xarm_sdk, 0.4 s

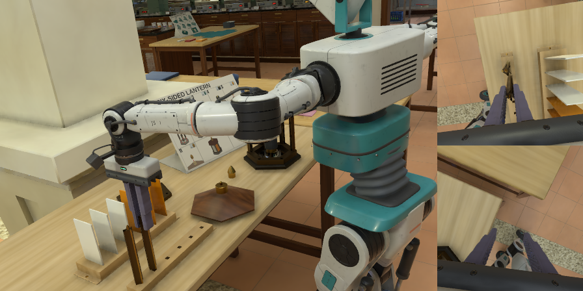R 330 -359 973, 0 0 -100, -85 -53 0, 62. L 185 652 980, 0 0 -100, 95 30 0, 16. Base. Camera -614 1001 1502, 74 -55 -38, -63 -77 -11
right.set_servo_cartesian([330.4, -359.3, 972.7, 179.8, 0.0, -58.0])
right.set_gripper_position(409)
left.set_servo_cartesian([184.6, 651.7, 980.3, 180.0, 0.1, 107.5])
left.set_gripper_position(109)
base.move(0.0, 0.0, 0.0)

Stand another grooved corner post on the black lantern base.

right.set_servo_cartesian([330.3, -359.6, 972.6, 179.8, 0.0, -58.0])
left.set_servo_cartesian([205.2, 619.9, 1029.2, 179.9, 0.1, 106.6])
left.set_gripper_position(3)
base.move(0.2, 0.0, 0.0)
